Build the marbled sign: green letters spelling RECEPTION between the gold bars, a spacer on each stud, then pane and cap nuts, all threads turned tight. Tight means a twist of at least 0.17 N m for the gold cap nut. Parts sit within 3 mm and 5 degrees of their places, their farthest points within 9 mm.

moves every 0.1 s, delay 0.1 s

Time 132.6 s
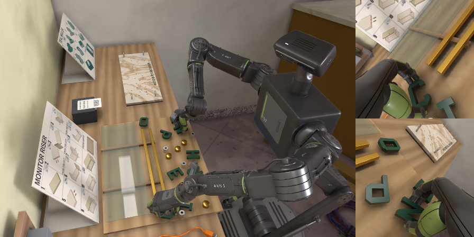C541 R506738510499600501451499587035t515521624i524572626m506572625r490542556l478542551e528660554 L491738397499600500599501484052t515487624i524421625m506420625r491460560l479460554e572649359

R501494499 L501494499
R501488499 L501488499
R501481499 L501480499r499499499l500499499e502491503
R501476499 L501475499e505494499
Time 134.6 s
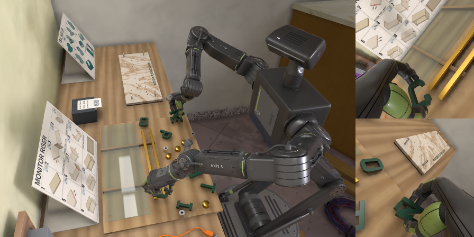C541 R500723525499600501451499587035t515521624i524572626m506572625r490543556l478542551e526653572 L484723412499600501599501484052t515487624i523420625m506420625r490458556l478458551e572645372

B507453501
B508448500
B508445499
L498499505499501500500 B509442499
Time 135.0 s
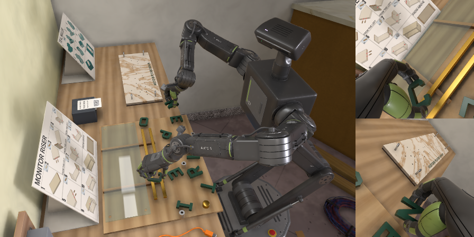C541 R493722545499600501451498587035t515521624i524572626m506572625r490543556l478542551e519653594 L478723432499600501599501484052t515487624i523420625m506420625r490458556l478458551e564645394

Lt501470494r500499499 B511438499
B512435499
B511435499
B511434500
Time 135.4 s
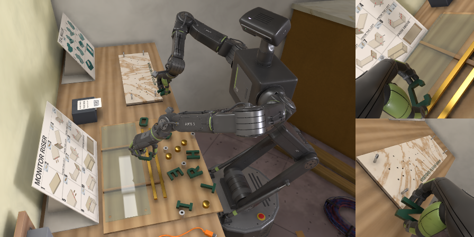C541 R482723573499600501451499587035t515521624i524572626m506572625r490543556l478542551e509653621 L466723460499600500599501483052t515487624i523420625m506420625r490457556l478458551e552645421

B511434500
B510434500
B510435499
R501499500 B510436500
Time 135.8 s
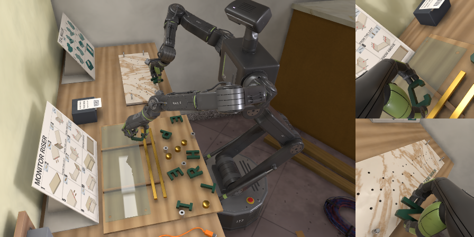C541 R472723600499600501451499587035t515521624i524572626m506572625r490543556l478542551e498653649 L456723487499600500599501483052t515487624i523420625m506420625r490457556l478458551e542645448

B510439500
B509442500
B508445499
L502499499 B508449500
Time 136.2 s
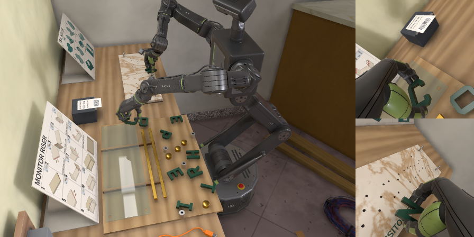C541 R462723625499600501451499587035t515521624i524572626m506572625r490543556l478542551e489653673 L446723512499600500599501483052t515487624i523420625m506420625r490457556l478458551e532645473

B507454500
B507459500
B506464500
B505469500
